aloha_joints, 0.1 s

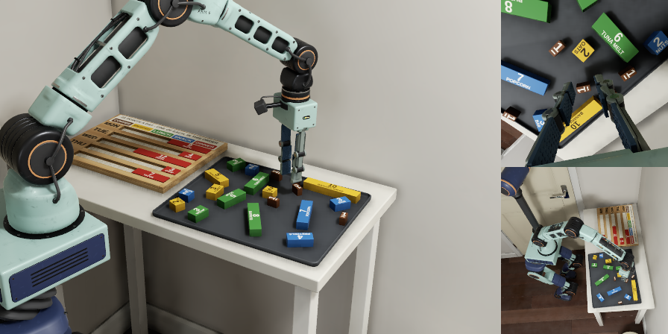R joints 8 45 -7 78 7 58 0, 605 -127 70, -1 1 -100, 29 96 1, 35. Torso joints 303. Base. Camera -548 -1069 845, 65 60 -46, 69 -73 1
[0.139, 0.786, -0.131, 1.355, 0.118, 1.018, 0.003, 0.25, 0.303, 0.000, 0.000, 0.000]

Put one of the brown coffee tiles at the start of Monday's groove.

[0.150, 0.830, -0.135, 1.306, 0.123, 1.015, 0.012, 0.25, 0.303, 0.000, 0.000, 0.000]
